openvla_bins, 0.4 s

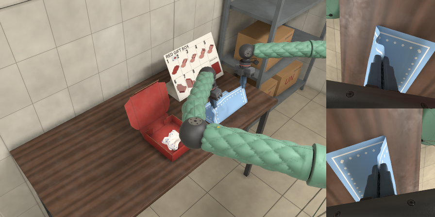R 471 -134 1766, 2 89 45, 66 33 -68, 2. L 279 -16 1638, 27 74 62, -66 -33 68, 2. Base. Camera 1214, 0 -74 -68

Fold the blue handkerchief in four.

112 126 149 109 140 115 1 112 126 149 108 141 114 0 128 128 128
